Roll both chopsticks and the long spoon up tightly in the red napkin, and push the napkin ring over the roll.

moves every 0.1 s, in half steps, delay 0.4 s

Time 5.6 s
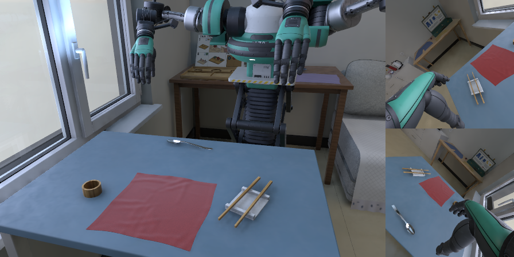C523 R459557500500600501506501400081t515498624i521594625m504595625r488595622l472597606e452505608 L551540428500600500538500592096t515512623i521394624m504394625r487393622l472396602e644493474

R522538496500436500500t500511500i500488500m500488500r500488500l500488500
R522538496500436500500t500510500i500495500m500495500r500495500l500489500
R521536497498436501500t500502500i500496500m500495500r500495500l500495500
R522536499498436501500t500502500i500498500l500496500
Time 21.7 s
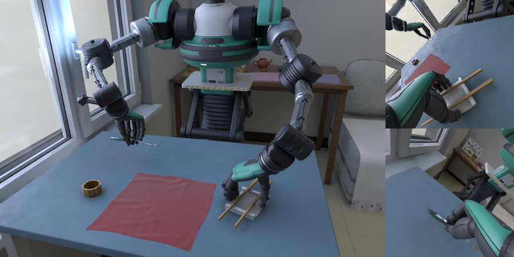C523 R440602470500600501527499596000t514543624i521552626m504550625r488550621l472549609e410537519 L530615404501600501580500440059t515491625i521417625m504416625r488416622l473416610e576548460

Lt500496500i500505500m500505500r500505500l500503500
Lt500496500i500505500m500505500r500505500l500503500
Lt500496500i500505500m500505500r500505500l500503500
Lt500495500i500505500m500505500r500505500l500503500
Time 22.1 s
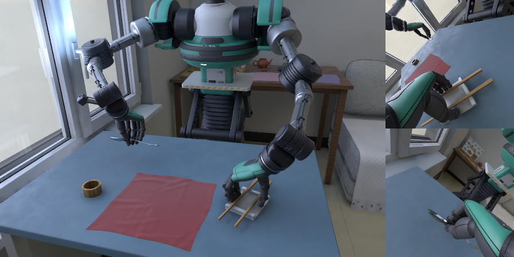C523 R440602470500600501527499596000t514543624i521552626m504550625r488550621l472549609e410537519 L530615404501600501580500440048t515486625i521423625m504423625r488422622l473420610e576548460

Lt500495500i500505500m500505500r500505500l500503500
Lt500495500i500505500m500505500r500505500l500503500
Lt500495500i500505500m500505500r500505500l500503500
Lt500495500i500505500m500505500r500505500l500503500
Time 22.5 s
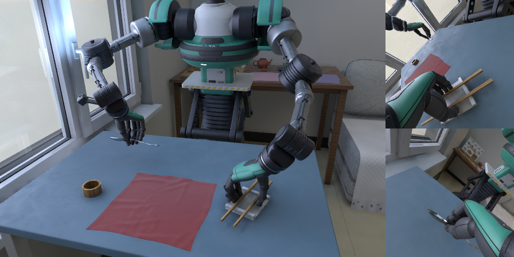C523 R440602470500600501527499596000t514543624i521552626m504550625r488550621l472549609e410537519 L530615404501600501580500440037t515481625i521429625m504429625r488429622l473423610e576548460

Lt500495500i500506500m500505500r500505500l500503500
Lt500495500i500506500m500505500r500505500l500504500
Lt500495500i500506500m500505500r500505500l500504500
Lt500495500i500506500m500505500r500505500l500505500
